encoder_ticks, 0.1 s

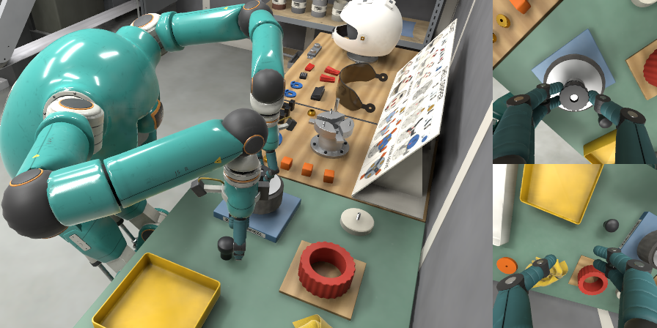R joints 110 99 -65 106 108 -99 -64, 457 -376 206, 0 1 -100, -17 99 1, 55, tips 0 -37 145, 12 36 146, -12 36 146. L joints 134 27 -87 82 -71 83 27, 466 -98 137, 1 1 -100, 58 -82 0, 35, tips 0 27 145, 12 -25 146, -12 -26 146. Torso joints 378. Base. Camera 529 -891 800, -10 77 -63, 99 16 4
3294,3176,1309,3257,3277,919,1321,55,0,-37,145,12,36,146,-12,36,146,3574,2353,1054,2984,1235,2993,2360,35,0,27,145,12,-25,146,-12,-26,146,378,0,0,2048

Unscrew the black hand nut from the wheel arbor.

3296,3177,1310,3258,3277,918,1321,56,0,-37,145,12,36,146,-12,36,146,3595,2352,1027,2984,1260,2977,2667,20,0,3,136,12,-7,140,-12,-8,141,378,0,0,2048
